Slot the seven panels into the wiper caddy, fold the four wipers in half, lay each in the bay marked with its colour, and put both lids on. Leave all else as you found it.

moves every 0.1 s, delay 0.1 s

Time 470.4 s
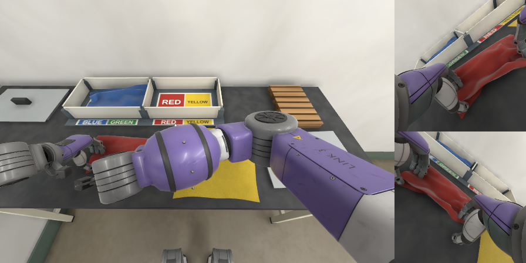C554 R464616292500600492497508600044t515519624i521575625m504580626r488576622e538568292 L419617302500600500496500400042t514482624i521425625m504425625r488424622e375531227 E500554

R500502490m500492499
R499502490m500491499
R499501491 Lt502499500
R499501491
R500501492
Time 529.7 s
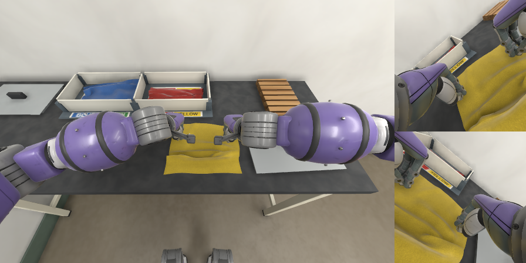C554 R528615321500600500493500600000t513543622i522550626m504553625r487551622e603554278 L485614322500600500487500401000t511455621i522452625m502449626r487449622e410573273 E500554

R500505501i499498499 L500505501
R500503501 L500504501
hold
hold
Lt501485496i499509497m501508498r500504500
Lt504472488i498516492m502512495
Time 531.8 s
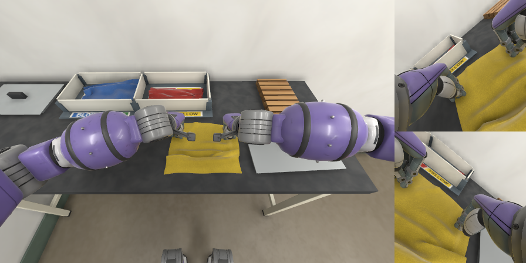C554 R528618325500600500494500600000t512546621i521545624m504551624r487547622e601555279 L485617326500600500487500401000t512449623i521455624m503449627r487453622e411574274 E500554

R501502510 L500502508
R501502510 L500501508
R501502511 L500501508
R500502511 L500502509
R500502510 L499502509
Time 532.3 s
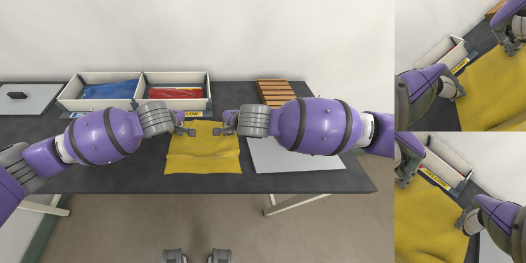C554 R528618330500600500493500600000t512546621i521545624m504551624r487547622e600555280 L485617329500600499487499401000t512449623i521455624m503449627r487453622e412573275 E500554

R500502510 L499502508
R501502509 L500502507
R501502506 L500502505
hold
Rt508528484
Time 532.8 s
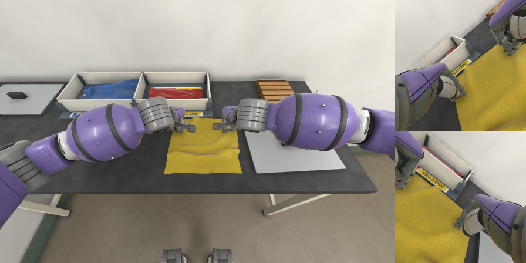C554 R528618333500600500494500600000t512547621i521545624m504551624r487547622e599555281 L485617331500600499487500401000t512449623i521455624m503450627r487453622e413573276 E500554

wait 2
R500499502 L500499502
R500495502 L500495501
R500490501 L500490501501501500500
R500485498 L500486499
R500485492 L500486494
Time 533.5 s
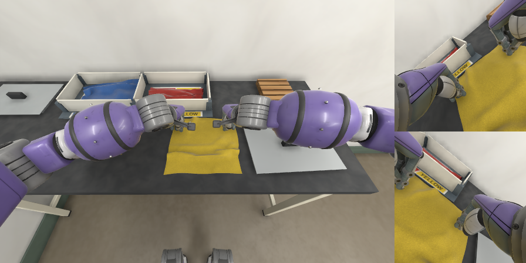C554 R528615333500600500494500600000t512547621i521545624m504552625r487547622e599554281 L485614332500600500486500401000t512449623i521455624m502449627r487453622e413572275 E500554

R500488488 L500488490
R500491483t507525487i498486492r500504500 L499492485t503508501i501495502m501501498r500496500
R500493481t505517491i499491495m500494497 L499494483t502508501
R500494480t504509496i500495498m500496498 L500496481i501496502
R499495483t502500500i500501501m500499500e506497497 L500496484t501506501i501497501m500502499
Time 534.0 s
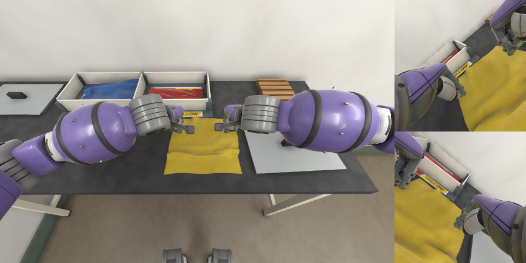C554 R528609326500600500493500600000t513549621i523544623m504553625r487551622e602552279 L485609325500600501486501401000t512451622i522453625m503447627r488450622e411572275 E500554

R500497488t501494502i499505502m500500501e503496499 L500498488t501505501i502497501
R500498492t501495501 L500498492
R500499496m500499500 L500499496t501503501
Rm500499499 L500500498
Rt501497501
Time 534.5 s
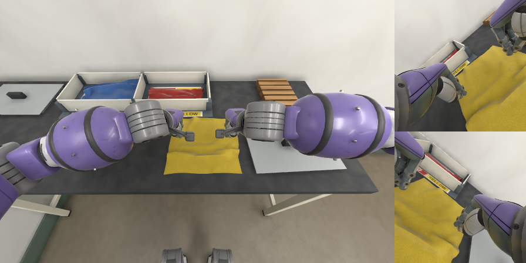C554 R528608321500600500494500600000t512545621i523548625m503554626r487551622e603551278 L485608320500600501486501401000t512452621i523454624m502448627r487449622e410572273 E500554

Lt500503500
Li502496501
hold
Lt500502500
Ri501501500 Li502494502
Rt501493501i502506502m500503500r500505500 Lt499507502i503491503m499496500r500495500
Rt501484502i501515503m500513501r500514500 Lt499518502i503481504m499490500r500486501
Rt501480501i501521502m500516500r500517500 Lt499525502i503476504m500482501r500482501
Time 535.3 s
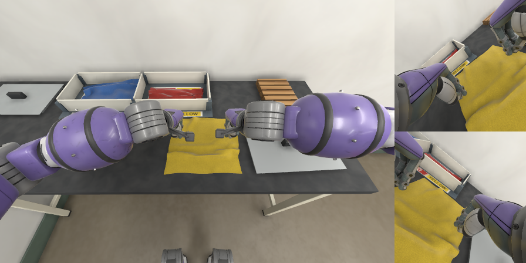C554 R528608321500600500494500600000t512542622i523549625m503554626r487552622e603551278 L485608320500600500486500401000t512453621i524453625m502448626r487448622e410572273 E500554

Rt501485501i500518501m500514500r501511499 Lt501519501i500481501m500486501r500488500
Ri499509498r500508500 Li500488499m500490500r500495499
Ri498505498r500504500 Lt502503501i499492499m501495499r500496499
Li498498498m501498499
Rt501500500 Li497500498
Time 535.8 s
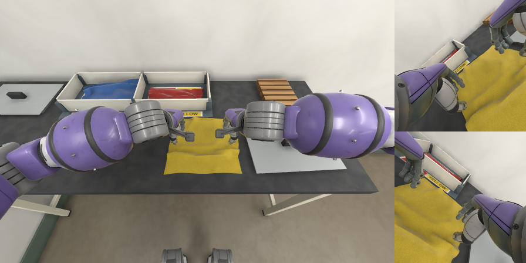C554 R528608321500600500494500600034t514522624i523570626m503571626r488570622e603551278 L485608320500600500486500401035t512478623i525428628m502429627r487431622e410572273 E500554

Lt501500500m501500499
Rt501501501i499500500
Lt501499500i499500500
hold
R500501499500500501500m501499499 L500501500t502499501i499501500m500501500
R500502498 L500502499500499500500
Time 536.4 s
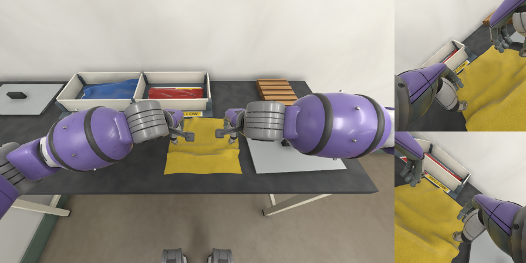C554 R528608321500600500493500600034t515523625i521571626m503571626r488571622e603551278 L485608320500600500486500401035t514477624i521428626m504428625r487428621e410572273 E500554

R500505497500501500500 L501505498500498500500
R500506497 L501506497500498500500
R500508496500501500500 L501508497500498500500e502502500
R500508496 L501508497500498500500
R500509496500501500500 L502509498500498500500
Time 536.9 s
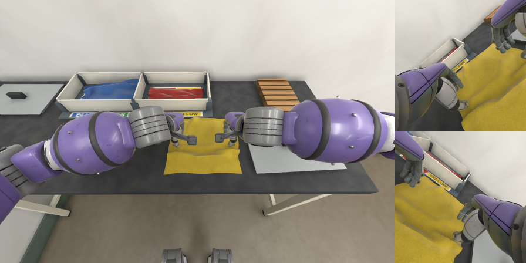C554 R528611319500600500495500600033t515523625i521571626m504570625r488571622e603552277 L485611319500600500489500401033t515477625i521429626m504429625r487428621e410573273 E500554

R500509497 L501509498500498500500
R500509498 L501509498
R500508499 L500508499
R500506500 L500506499
R500504500 L500504500
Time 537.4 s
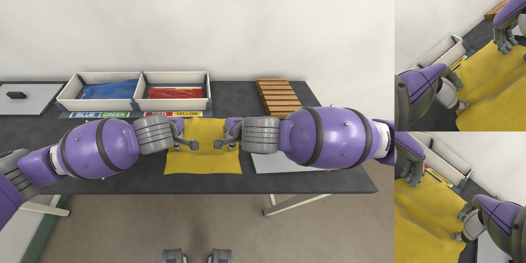C554 R528615318500600500495500600033t515523625i521571626m504570625r488571622e603555277 L486615318500600500491500400033t515477625i521429626m504429625r487428621e411575272 E500554

L500502500
hold
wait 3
R500501500
R500502500 L500502500
R500503500 L500503500
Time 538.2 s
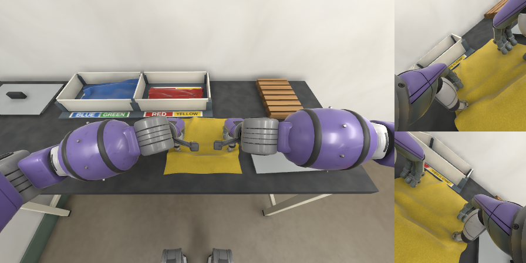C554 R528616318500600500495500600033t515523625i521571626m504570625r488571622e603556276 L486616318500600500491500400033t515477625i521429626m504429625r487428621e411576271 E500554

R500504500 L500504500
R500504500 L500504500
R500504500 L500504500
hold
R500504500t501500500
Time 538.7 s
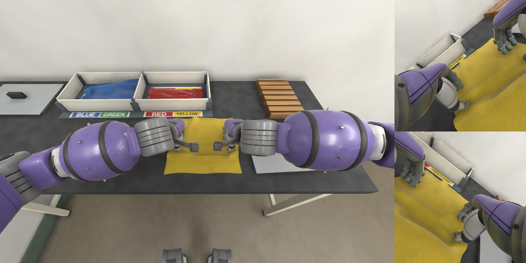C554 R528617318500600500495500600033t514523625i521571626m504570625r488571622e603556277 L486617318500600501491501400033t515477625i521429626m504429625r487428621e411576271 E500554

hold
Ri500500499 Lm501500500
hold
Rt501505500i500495500m500496500r500495500 Lt500495500i500506500m500505500r500505500
Ri500491500
Rt501505500i500494500m500496500r500495500 L500504500499500501500t500494500i500506500m500505500r500505500
Rt501502500i500494500m500496501r500495500 L500504500498500501500t500498499i500502499m500505500r500505500
R501503500i500495500m500496501 L500503500t501489498i500508498m500502499r500507500
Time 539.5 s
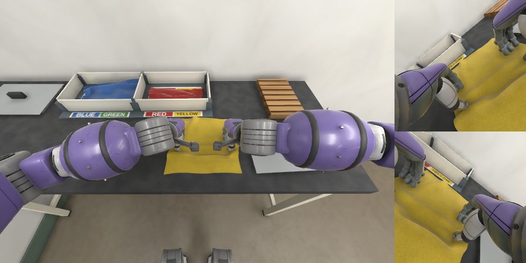C554 R528617318500600500495500600029t514523625i521566626m504567625r488566622e603556277 L486617318500600500492500400030t515477625i521431626m504434625r487433621e411576271 E500554

Rt501504500i500499500m499500500r500496500 Lt502477493i500516496m500506498
Rt502519496i500491497m500496498r500495500 Lt503466486i499523492m500508496
Rt504533489i499483494m500492496 L500503498t503471486i499521492m501509496r500502500
Rt505541483i499479492m501489496 Lt502483492i499514495m500506498r500503500
Rt503525488i499487495r500498500 Lt502490496i499513495m500502500
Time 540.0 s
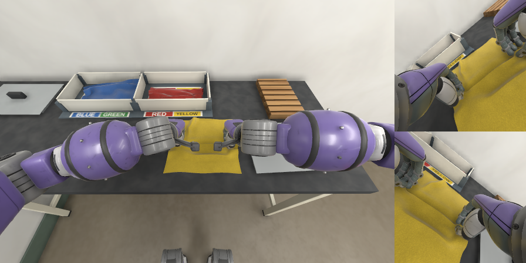C554 R528617318500600500495500600000t516542620i520554623m504559623r488559622e603556276 L486617318500600499491499400000t516450617i521443623m504444622r487441622e411576271 E500554

Rt502516492i500489496r500498500 L499502500t501494499i499511497m500502501r500503500
Rt502511495i500492497m500498500r500497500 Lt501499501i500508498m500501501r500503500
R500501501t501506498i500494499m500499501r500497500 L499502500499500500500t500503503i500506499r500504500
Rt500502500i500496500m499500501r500497500 Lt500506503i500505499m500500501
Rt500499501i500498500m499501501 Lt500507503i500504499m500499501r500503500
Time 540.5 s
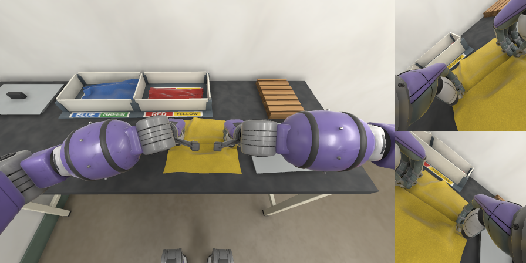C554 R528617318500600500495500600000t516543620i521555623m505555623r488555622e603556276 L486617318500600499491499400000t515451619i521444625m504445623r487445622e411576271 E500554

Rt500499501i500499500r500498500 Lt500508503i500503499m500499501
Rt500498501m500501501 Lt500508503i500502500m500499501
Rt500498501i500501501 Li500501500m500499501
Rt500497501i500502501m500501501 Lt500505502
R500501500499500500500 Lr500501500
Rr500499500
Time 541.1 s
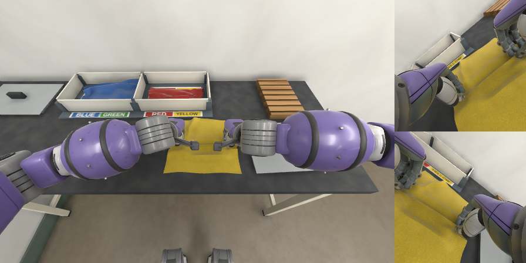C554 R528617318500600500496500600001t515539623i521553624m504556624r488553622e603556276 L486617318500600499491499400000t515459623i521446625m504444625r487448622e411576271 E500554

R500502500500500500500t501508498i500496499m500498500 L499503499500500500500t501493497i500505498m500503499
R500503500501500500500t502520492i499489496m501495498 L499504498501500500500t503480491i499512495m500506497
R500503499502500500500t504531484i499483492m501491496 L499503498502500500500t505469483i499519491m501509495
R500503499t504531484i499482491m501492496r500499500 L500503499503500500500t505474486
R500503499501500500500 L500503499503500500500t506477487
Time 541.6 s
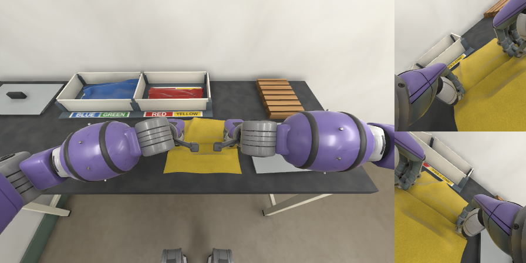C554 R528617318499600502495498600000t515541622i520553624m505553623r488552622e603557276 L486617318500600501491501400000t513453620i520448624m504448623r487449622e411576271 E500554

R500503499501500500500t504530484i499481491m500493497r500498500 L499503499502500500500m500507497
R500503500501500500500m500492497 L499504500501500500500t506477487r500501500
R500504500i498480491 Li500518491
Rt504530483m500492496r500499500 L499503500500500501500
Ri498480490r500499500 Li500518491
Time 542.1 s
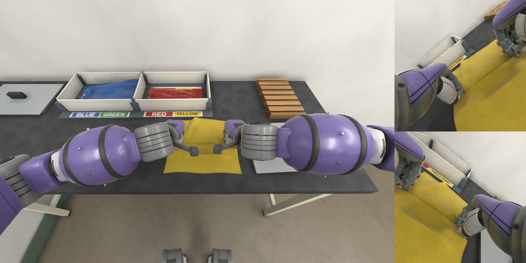C554 R528617318499600504496496600000t516543622i521553624m505552624r488550622e603557276 L486617318501600505491505400000t513452620i520448624m504448623r487450622e411577270 E500554

Rt504530483i497480490m500492496 Lt506477487m500507497
Rr500499500
hold
R500501499 L499501500i500519491r500501500
R500498499 L499498500
R500495500t505530483 L499494500m501508496
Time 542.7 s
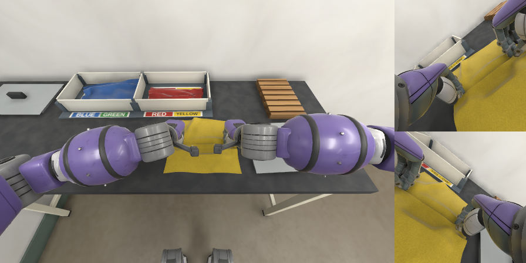C554 R528617318499600504496496600000t515543622i522552625m504551624r488548622e603557276 L486617318500600505491505401000t513451620i520448624m504448623r487450622e411577270 E500554

R500492500m501492496 L500492500
R500491500 L500491500
R499491500r500499500 L500491500t507477487
R499491500 L500491501
R500493500 L500493500
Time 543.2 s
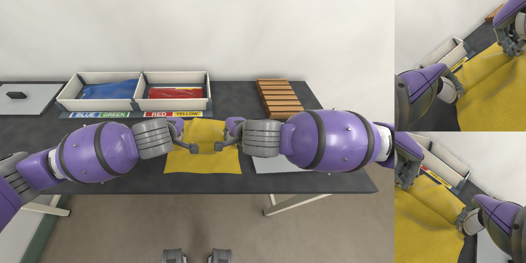C554 R528614318499600504496496600000t515544622i522552625m505552624r488548622e603556276 L486614318500600505491505400000t513451620i520447624m503448623r487451622e411576271 E500554

R500496500 L500496500
Li500520490r500498500
hold
Lt506480489i500519492m501507497
Rt504526485i497482491m500493496r500502500 Lt505484491i500515494m501505498r500498500
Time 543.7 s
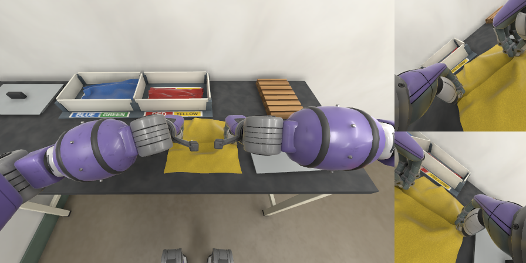C554 R528611318499600503496497600000t515544622i522552625m505552624r488547622e604555276 L486611318500600504491504400000t513450620i520447625m503448623r487450621e411575271 E500554

Rt502511494i498494496m500502499r500508500 Lt503499498i501503498m500497500r500492501
Rt500490501i499510500m500512501r500517500 Lt501518503i501486502m499490501r500487500
Rt500481503i499516501m500514502r500519500 Lt500526504i499482502m499485502r500485500
Rt501478504i499515501m500514502r500513500 Li500485502m500486502r500489500
Rt500487502i500508501m500507501 Lt500511501i500493500m501492501r500494500
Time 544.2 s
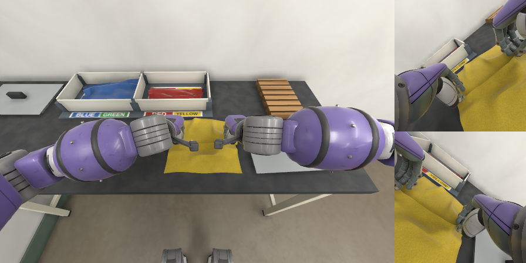C554 R528611318499600503496497600010t515537623i521561625m504562625r487563622e604555276 L486611318500600504491504400012t514465622i522437626m503439625r487437622e411575271 E500554

Rt500496500i500502500 Li499498499
Li499500499
Rt500501500
Lt500499501
Lt501499501i500501500m500501500
hold
hold
Lm500500499
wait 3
R500501499 L500501499499499500500
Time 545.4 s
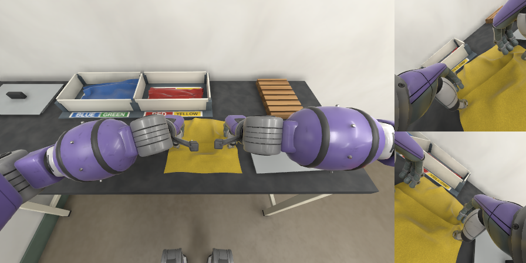C554 R528611318499600503496497600028t515525624i521569626m504569626r487569622e604555276 L486611318500600504491504400029t515475624i521432626m504432625r487431622e411575271 E500554

R500503498499501500500 L500502498
R500505497498501499500 L500503498498498500500
R500507498498501499500 L500505498498497500500
R500508499 L500507499498497500500
R501508500499501500500 L500509499498498500500
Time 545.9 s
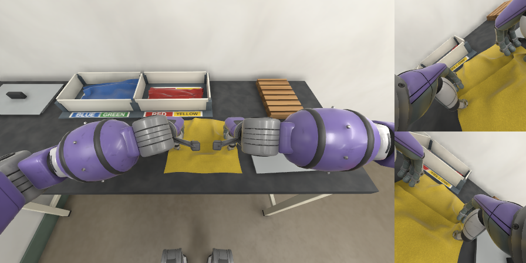C554 R528614317500600501497499600028t515525624i521569626m504569626r487569622e603556276 L486613317500600502495502400029t515475624i521432626m504432625r487431622e412576271 E500554

R500505500 L500507500
R500503500 L500505500499499500500
hold
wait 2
R500501500 L500501500
R500502500 L500502500
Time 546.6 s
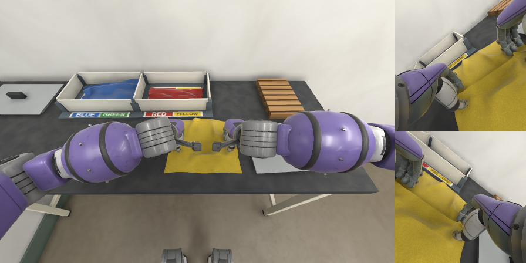C554 R528616317500600501498499600028t515525624i521569626m504569626r487569622e602557276 L486616317500600500497500400029t515475624i521432626m504432625r487431622e412577271 E500554

R500503500 L500503500
R500503500 L500503500
R500503500 L500503500
R500503500 L500503500
R500503500
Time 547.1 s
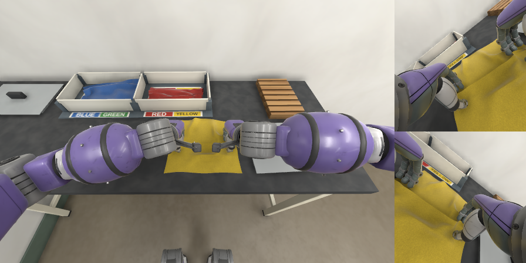C554 R528617317500600501498499600028t515525625i521569626m504569626r487568622e602558276 L486617317500600500496500400029t515475624i521432626m504432625r487431622e412578270 E500554

Rm499500499 L500503500i499500500
Rr500501500 Lt500499500
hold
R500503500
Rt500505500i500495500m500496501r500495500 Lt500495500i500506500m500504501r500505500
Lm500504500
Rt500506500i500494500m501496500r500495500 Lt500494500i500507500m500505500r500505500
Rt501501500i500494500m501494500r500495500 Lt500495500i500503499m500506500r500505500
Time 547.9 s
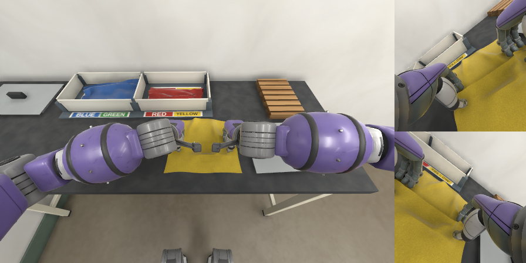C554 R528617317500600501498499600025t514526625i521566626m503566625r487566622e602558276 L486617317500600500496500400026t515474625i521433626m504433626r487434622e412578271 E500554

R501503500i500494500r500495500 Lt500495500r500505500
R501502500i500494500m500495500r500495500 Lt500495500m500505500r500505500
Ri500493500m500494500r500495500 Lt500494500m500506500r500505500
Ri500493500r500495500 Lt500494500r500505500
R500503500i500491499m500494500r500494500 Lt500495499m500506499r500506500
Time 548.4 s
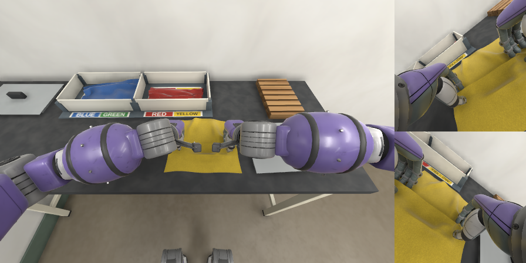C554 R528617317500600501498499600017t515526625i521558627m504558626r487558622e602558276 L486617317500600500496500400014t515467625i521436625m504442626r487442622e412578271 E500554

Ri500490498m500494500r500494500 L499503500t500498499m500506499r500506500
Ri499495498m500494499r500494500 L499502501m500506500r500506500
R500503499m500494499r500495500 L499502501m500505500r500505500
Rt501515497i499493498m500496498 Lt500497499m500501500r500499500
Rt503528490i499485494m500494496 Lt502484495i500507498m501503498
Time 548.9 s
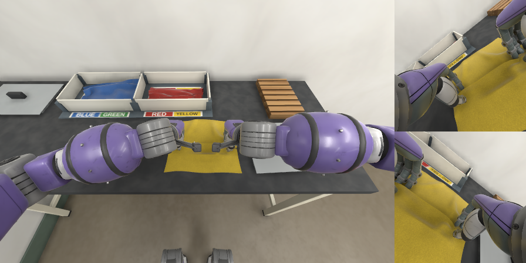C554 R528617317500600501498499600008t515527625i521550625m504549625r487549622e602558276 L486617317500600500496500400008t515466625i521436625m504450626r487451622e412578270 E500554

Rt505540482i498478489m501491494 L500503500t503472488i499515495m501506496
Lt505465482i499520492m501510494
Ri500479489m500490495
R501503499t505536483 L500502499t503471484
L500503499
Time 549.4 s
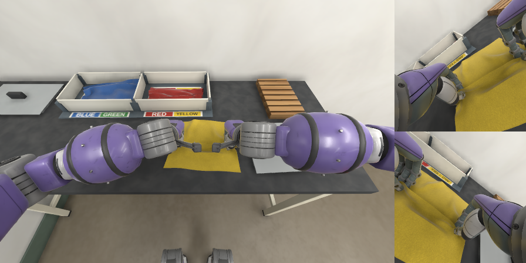C554 R528617317500600501498499600000t515533624i520547624m508548624r487547622e602558276 L486617317500600500497500400000t517456622i520442624m504450625r487449622e413578270 E500554

Rt504537482m497489494 Li500517493m500511494r500501500
R500503500
R500503500500500500500t505538482m498488494 L500503499500500500500
R500503499501500500500t505538482 L501503499501500500500
R500503499502500500500 L501502499502500500500t501471483
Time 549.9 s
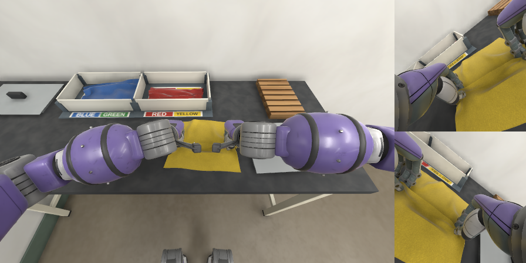C554 R528617317500600501498499600000t515533624i521546624m505548625r487547622e602558276 L486617317500600501497501400000t519456622i522442624m506450625r487449622e412578270 E500554

R500503499502500500500m501487494
R500503500502500500500m501487493 L501503499501501499500
R500503500t505539481 L501503499501501499500
hold
L501503500500500500500
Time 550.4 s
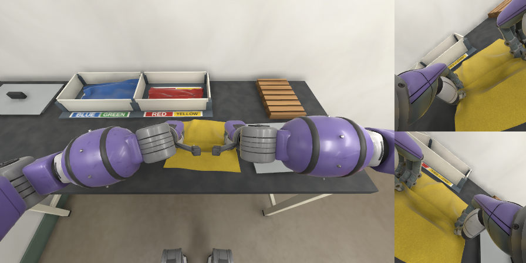C554 R528617317500600505497495600000t515533624i521546624m504548625r487547622e603559275 L486617317500600504496504400000t519456622i522442624m506450625r487449622e412578269 E500554

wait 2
R500501500 L501501499
R500499500 L501499500
R500497500 L501497500
R500495500 L500495500
R500493500 L500492500
R500491500 L500491500
